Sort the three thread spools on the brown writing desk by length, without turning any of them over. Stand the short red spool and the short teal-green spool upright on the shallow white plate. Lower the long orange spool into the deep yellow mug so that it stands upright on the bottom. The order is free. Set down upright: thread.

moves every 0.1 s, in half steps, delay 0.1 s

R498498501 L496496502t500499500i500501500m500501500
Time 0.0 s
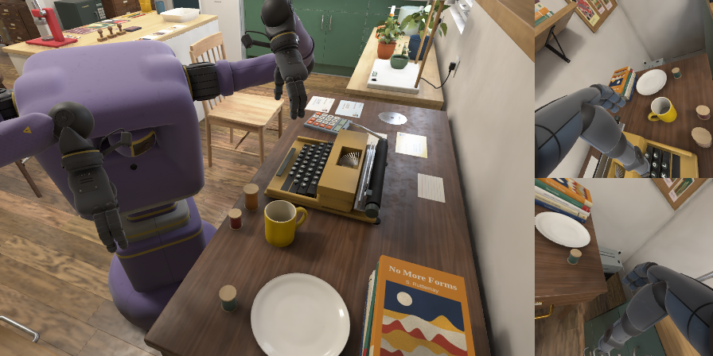C539 R427608348500600500539500408083t517489604i526592607m507592607e345575346 L512578416501600500460500592083t517511604i526408607m507408607e527577494

L492502498500502500500t500489501i500512500m500512500
L483510489500508500500
L469522481500514500500t500485501i500511500m500511500
L455534472500516500500t500492500i500511500m500511500
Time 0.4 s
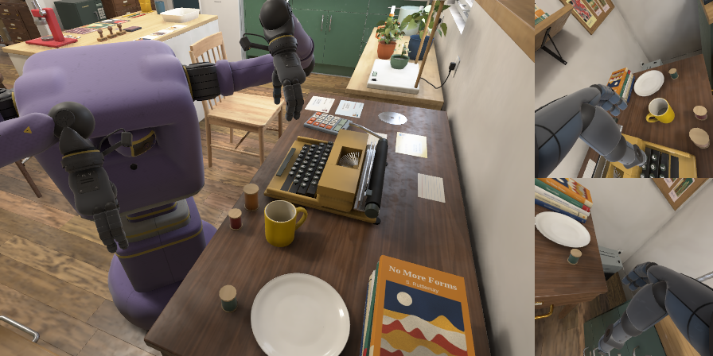C539 R427608348500600500539500408083t517489604i526592607m507592607e345575346 L510579415500600501463500593067t517501605i526419607m507419607e527577494

L443546463500518500500t500491501i500506500m500503500
L434552454500518500500t500496500i500504500m500504500
L428558452498520501500t500491500i500505500m500502500
L428560452498520501500t501481498i500513498m500507499
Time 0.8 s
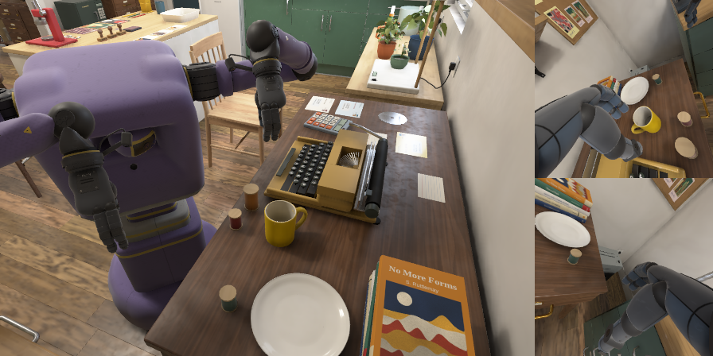C539 R427608348500600500539500408083t517489604i526592607m507592607e345575346 L496592404501600501478500598049t517491606i526426607m507426607e528578485

R496496502 L433564457500518500500t500495499i500505499m500503499
L440572460500518500500t500507500i500499500m500499500
L448580467498518501500e501514461
L458586473498518501500
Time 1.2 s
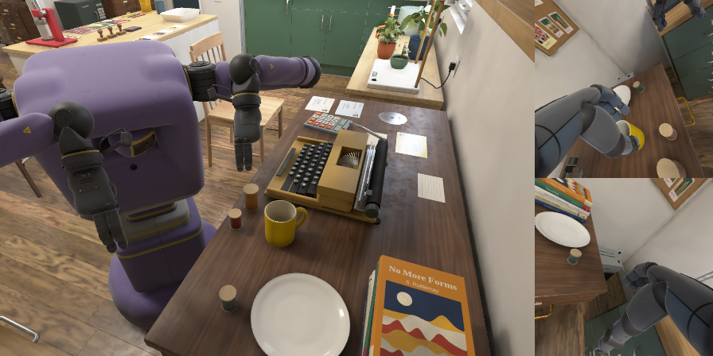C539 R427608348500600500539500408083t517489604i526592607m507592607e345575346 L485606396501600501490499600041t517487606i526430606m507430606e529580477

L473586483498520501500
L485582492500520500500t500501500
L495564498500518500500
L497544499498516501500
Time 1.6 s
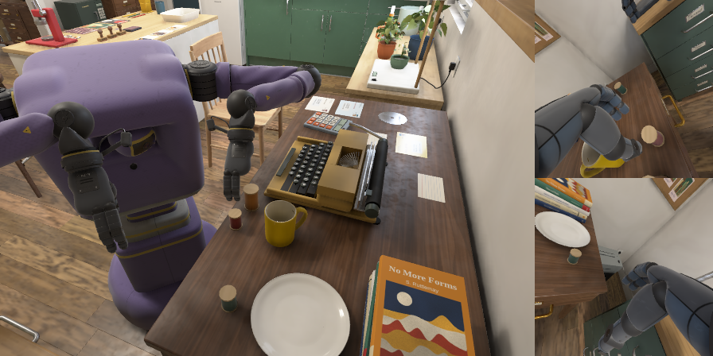C539 R427608348500600500539500408083t517489604i526592607m507592607e345575346 L480626392500600501506499600048t517492606i526429607m507429607e529586474

L498526501497510499500
L498512501499504498500
L496502502500502500500
hold
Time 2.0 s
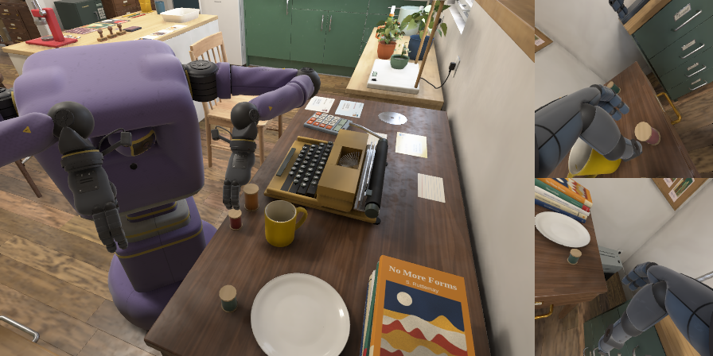C539 R427608348500600500539500408083t517489604i526592607m507592607e345575346 L480630392501600500511500599048t517492606i526429607m507429607e529588475

L498496501
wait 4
L496494502
hold
hold
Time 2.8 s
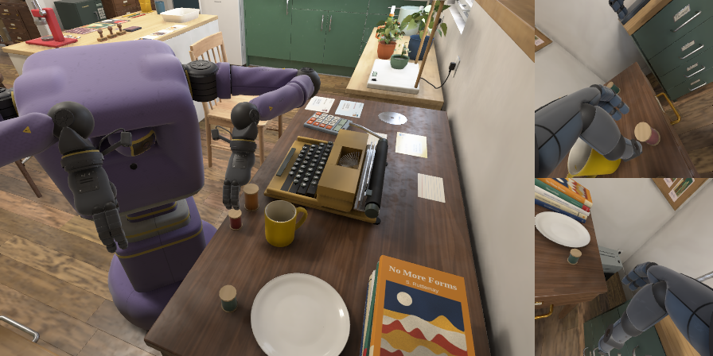C539 R427608348500600500539500408083t517489604i526592607m507592607e345575346 L480629392500600500512500599048t517492606i526429607m507429607e529588475

L498500501
L497514499
L495532496
L494552497
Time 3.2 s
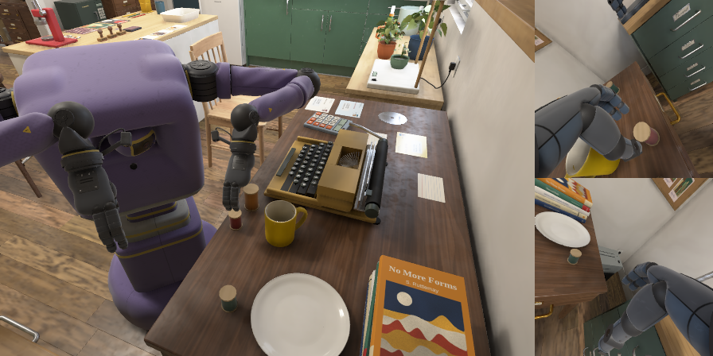C539 R427608348500600500539500408083t517489604i526592607m507592607e345575346 L480632392500600500512500599048t517492606i526429607m507429607e529588475

L495560498
L497550499
L497534499
L498518501
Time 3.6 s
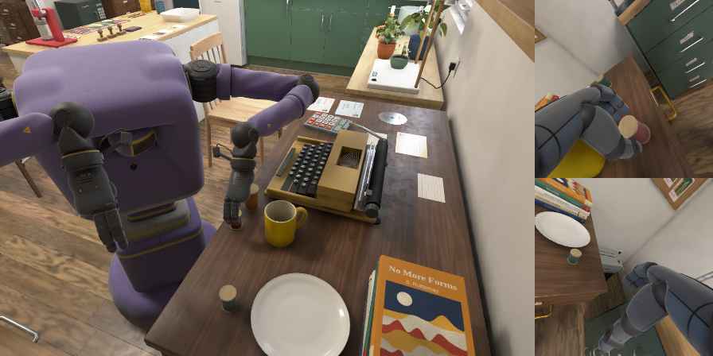C539 R427608348500600500539500408083t517489604i526592607m507592607e345575346 L479643391500600500512500599048t517492606i526429607m507429607e529593473

L498508501
L498502501
hold
hold
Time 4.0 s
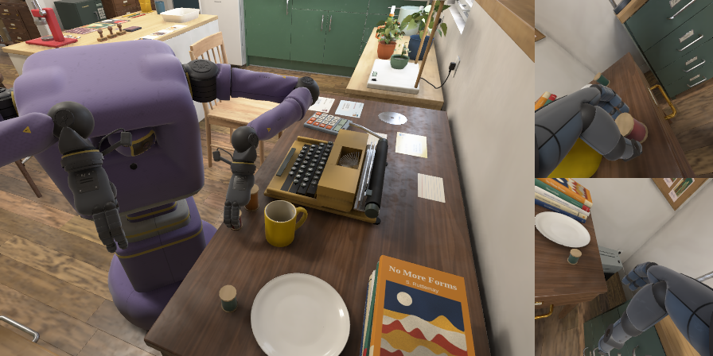C539 R427608348500600500539500408083t517489604i526592607m507592607e345575347 L479646391500600500512500599048t517492606i526429607m507429607e529594473

hold
L497498504t500495500i500505500m500505500
hold
L497498504t500495500i500505500m500505500
L496498502t500496500i500505500m500505500
Lt500496500i500505500m500505500
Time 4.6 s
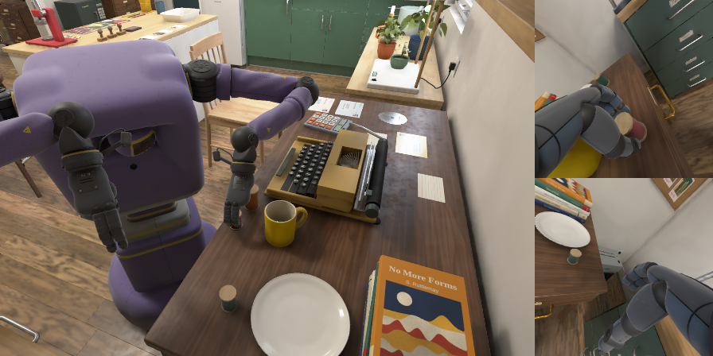C539 R427608348500600500539500408083t517489604i526592607m507592607e345575347 L479646392500600500512500599039t517487606i526433607m507433607e529594473

Lt500496500i500505500m500505500
Lt500496500i500505500m500505500
Lt500501500i500501500m500505500
Lt500497499i500502499m500501499
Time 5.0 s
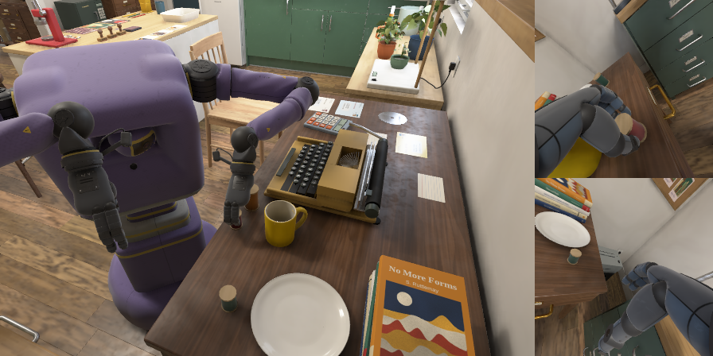C539 R427608348500600500539500408083t517489604i526592607m507592607e345575347 L479646392500600500512500599031t517484606i526438607m507438607e529594473

L498496501t500492499i500503499m500501499
L498488501t501488498i500506498m500502499
L498478501m500503499
L499458503500498500500t501489498i500508498m500504499e503480496
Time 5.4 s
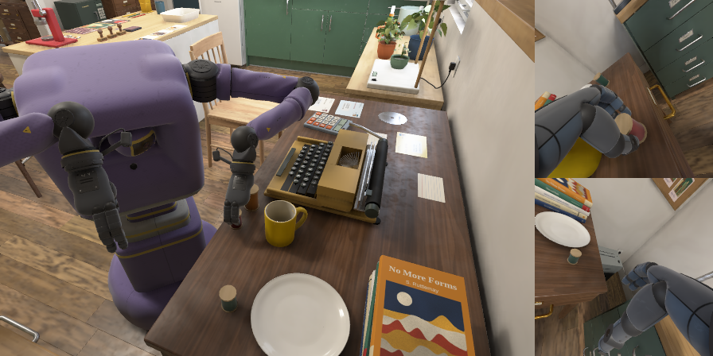C539 R427608348500600500539500408083t517489604i526592607m507592607e345575347 L479645392500600500512500599029t517483606i526439606m507439606e529594473

L500434500
L508414486500496500500
L519406469500494500500
L535420447
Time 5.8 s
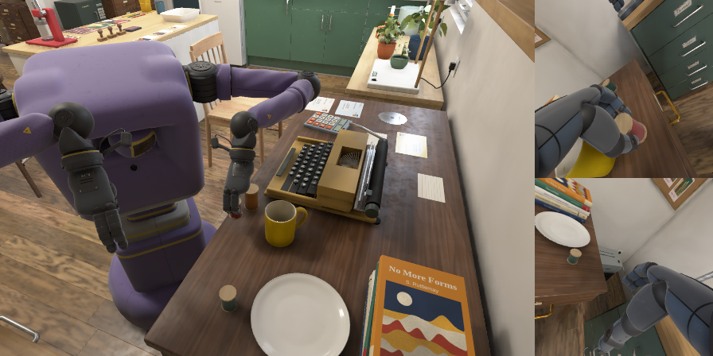C539 R427608348500600500539500408083t517489604i526592607m507592607e345575346 L480633390500600500510500600029t517483605i526439606m507439606e530589473

L549440428500496500500
L557466417500494500500
L561484412499494498500e492494443
L561494412499496498500e489496442
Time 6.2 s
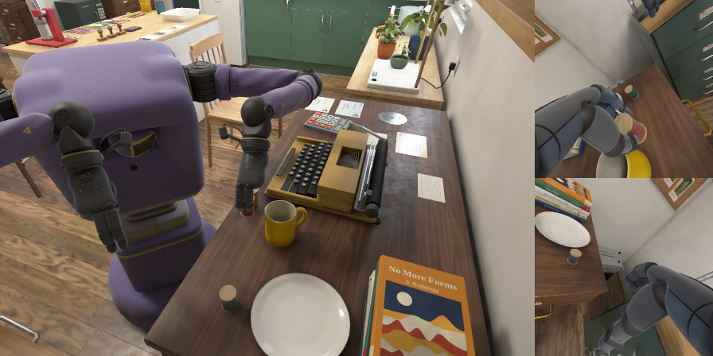C539 R427608348500600500539500408083t517489604i526592607m507592607e345575346 L490620376500600500506500600029t517483605i526439606m507439606e529585464

L563496411497496499500e485500435
L563500411499494498500e481504433
L562500409499494498500e476504427
L560500410497494499500e470504423
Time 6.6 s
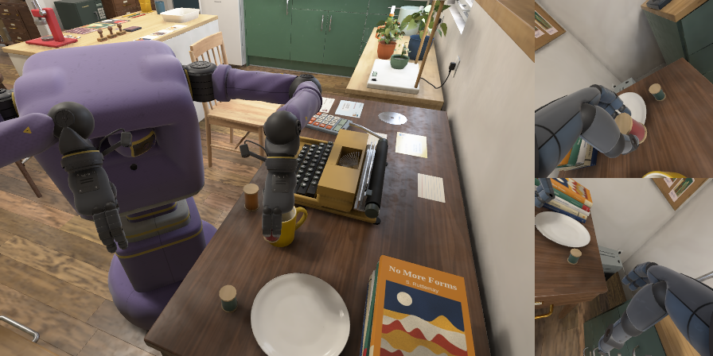C539 R427608348499600500539500408083t517489604i526592607m507592607e345575346 L505619357500600500503500600029t517483605i526439606m507439606e526585451

L561508415e464506417
L555524422499494498500e459512420
L549544430499494498500e455520422
L536558449499494498500
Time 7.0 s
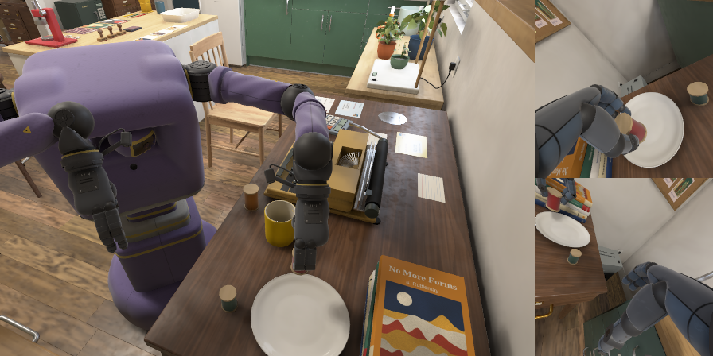C539 R427608348500600500539500408083t517489604i526592607m507592607e345575346 L518622338500600500499500600029t517483605i526439606m507439606e519586435

L520570471499494498500
L508562489
L500544500499496498500
L496524502
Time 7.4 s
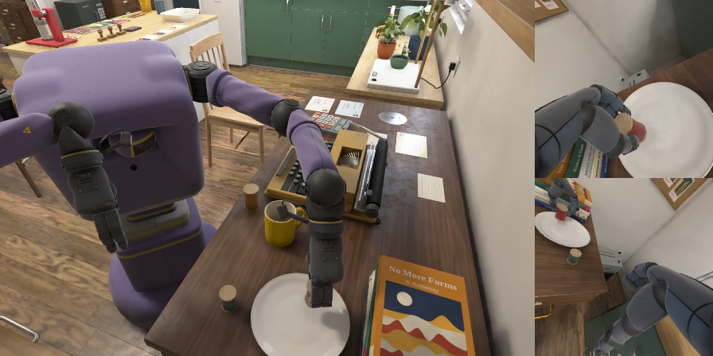C539 R427608348500600500539500408083t517489604i526592607m507592607e345575346 L524637330500600500495500600029t517483605i526439606m507439606e513593427

L496512502
hold
hold
hold
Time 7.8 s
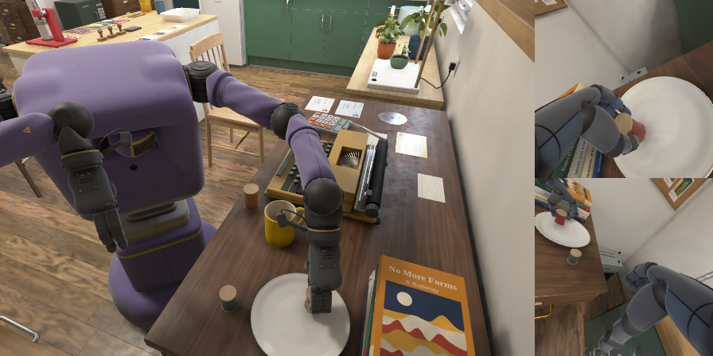C539 R426608348500600500539500408083t517489604i526592607m507592607e345575346 L524639330500600500494500600029t517483605i526439606m507439606e513594427

hold
hold
L497496504
L498496505
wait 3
L496498502
L496504502
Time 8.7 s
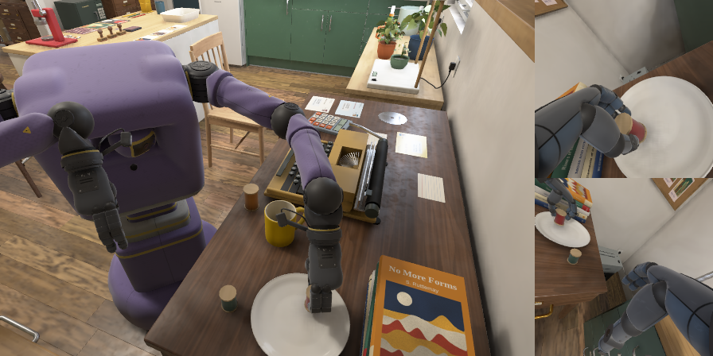C539 R427608348500600500539500408083t517489604i526592607m507592607e345575346 L524639330500600500494500600029t517483605i526439606m507439606e513594427

L496508502
L497508504
L497506504
L499506503
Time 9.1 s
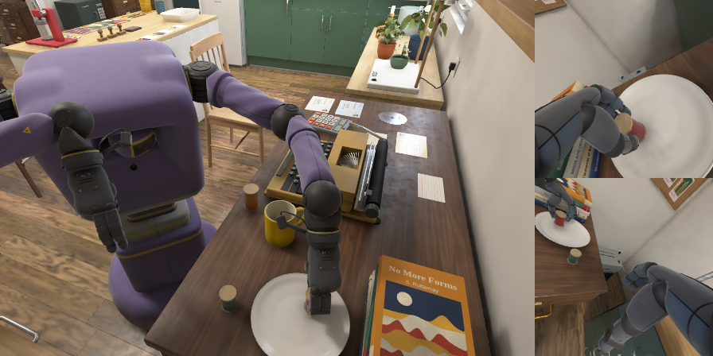C539 R427608348500600500539500408083t517489604i526592607m507592607e345575346 L524641330500600500494500600029t517483605i526439606m507439606e513595427

L498508501
L496508502
L496508502
L497508504
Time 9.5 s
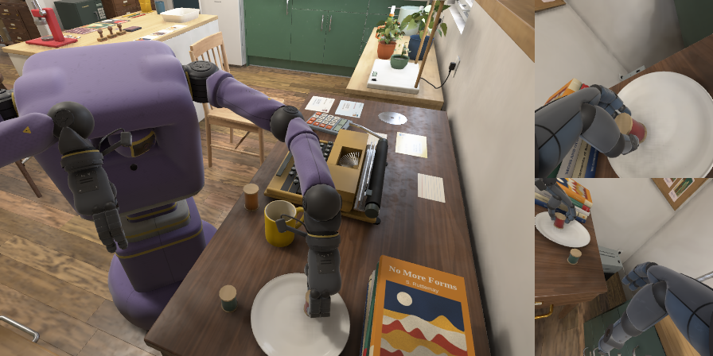C539 R427608348500600500539500408083t517489604i526592607m507592607e345575346 L524644330500600500494500600029t517483605i526439606m507439606e513596427

L497496504
hold
hold
hold
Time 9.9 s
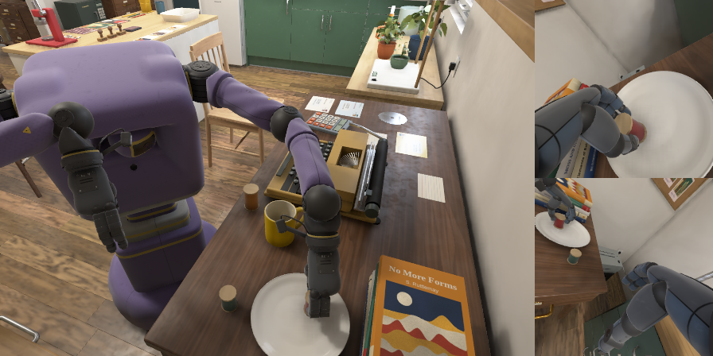C539 R427608348500600500539500408083t517489604i526592607m507592607e345575346 L524644330500600500494500600028t517483605i526439606m507439606e513596427

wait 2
Lt501492499i500506499
L496496502500502500500t500497500i500502500m500501500
Lt500501500i500499500m500499500
L496494502t500503500i500497500m500497500
L499490503500498500500t500505500i500495500m500495500
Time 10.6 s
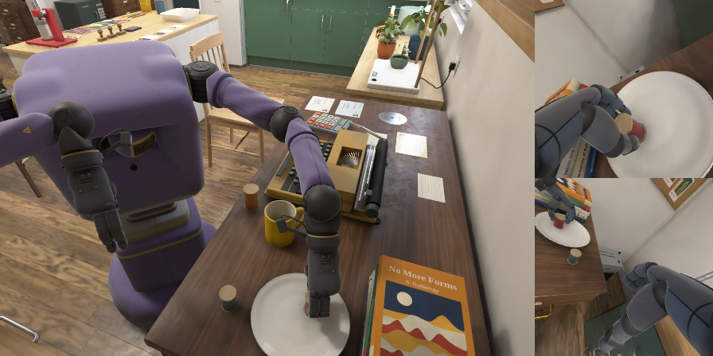C539 R427608348500600500539500408083t517489604i526592607m507592607e345575346 L524644330500600500495500600030t517484606i526438607m507438607e513596427

L499480503t500509500i500489500m500490500
L496462505500500500500t500506500i500492500m500492500
L489444504500504500500t500503500
L466436505498506501500
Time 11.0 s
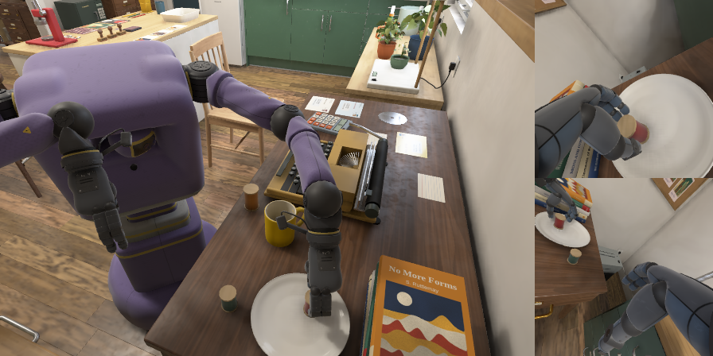C539 R427608348500600500539500408083t517489604i526592607m507592607e345575346 L523639330500600500495500600048t517492606i526429607m507429607e514593427

L440438507500508500500
L414452510500508500500
L396470514500508500500e503486501
L390486515500510500500e497490495
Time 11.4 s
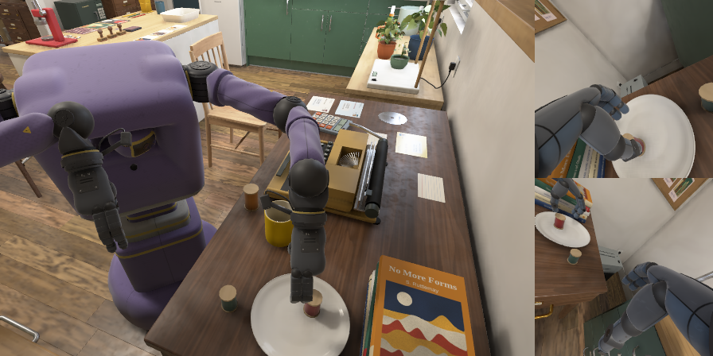C539 R427608348500600500539500408083t517489604i526592607m507592607e345575346 L512628331500600500500500600048t516492606i526428607m507428607e515590429

L391494514500510500500e492496489
L399500512500508500500
L414504510501508502500
L438506507501508502500
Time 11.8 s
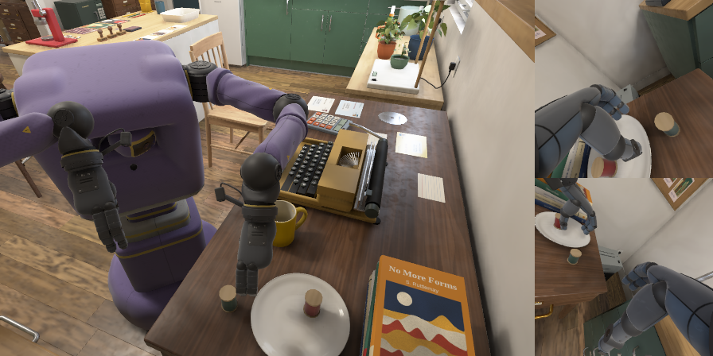C539 R426608348500600500539500408083t517489604i526592607m507592607e345575346 L487627334500600499507501600048t516492606i526428607m507428607e514589427

L458508507500508500500
L478508505
L492506502
hold
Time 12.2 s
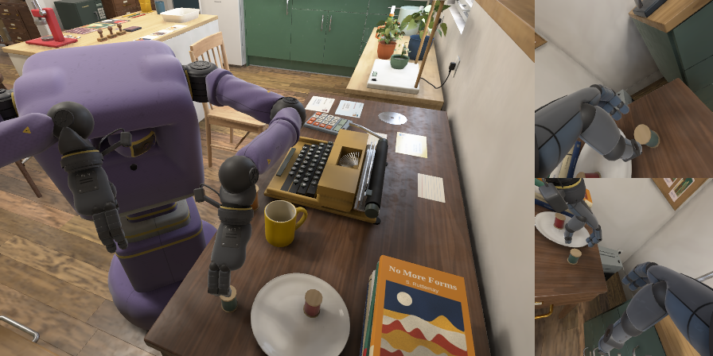C539 R426608348500600500539500408083t517489604i526592607m507592607e345575346 L480630334500600500511500599048t516492606i526428607m507428607e513590426

hold
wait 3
L501498502
hold
hold
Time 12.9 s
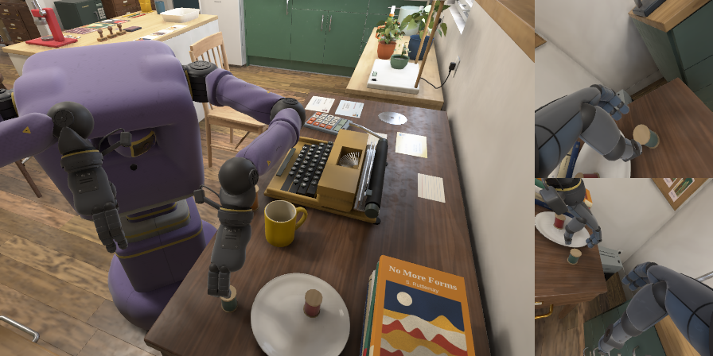C539 R426608348500600500539500408083t517489604i526592607m507592607e345575346 L480630334500600500511500599048t516492606i526428607m507428607e513590426

hold
L498514501
L501532502
L501548502
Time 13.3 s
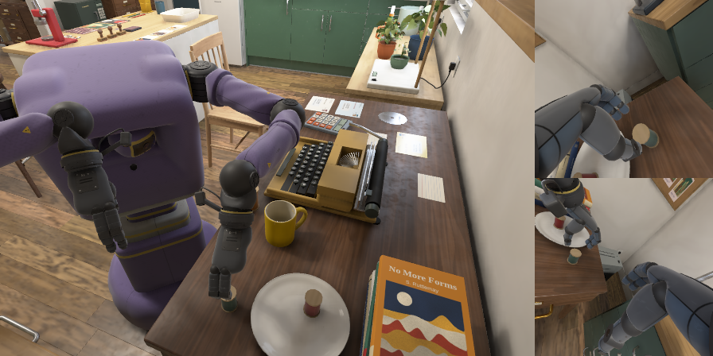C539 R426608348500600500539500408083t517489604i526592607m507592607e345575346 L480634334500600500511500599048t516492606i526428607m507428607e513592426

L501554502
L498548501
L498532501e495512496
L499516503
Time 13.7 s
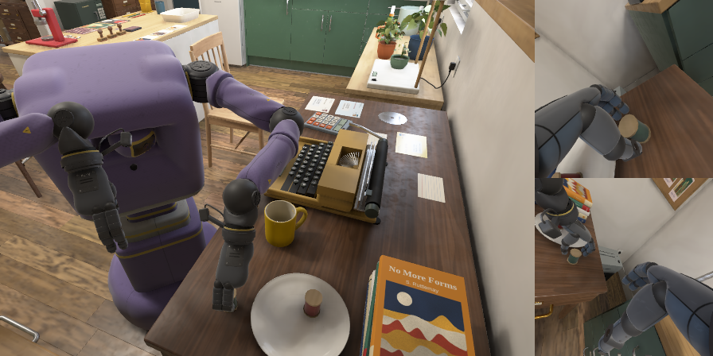C539 R426608348500600500539500408083t517489604i526592607m507592607e345575346 L481643334500600500511500599048t516492606i526428607m507428607e512596426

L501506502
hold
hold
hold
L496498505t500494500i500505500m500505500
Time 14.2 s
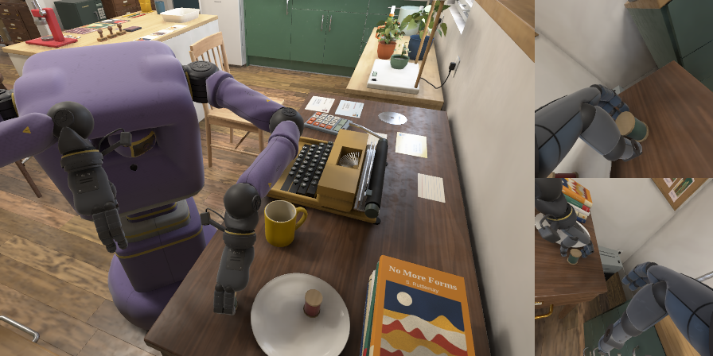C539 R426608348500600500539500408083t517489604i526592607m507592607e345575346 L481645334500600500511500599048t516492606i526428607m507428607e512597426

L494500506
Li500505500m500505500
L497498504t500496500i500505500m500505500
L497496504t500496500i500505500m500505500
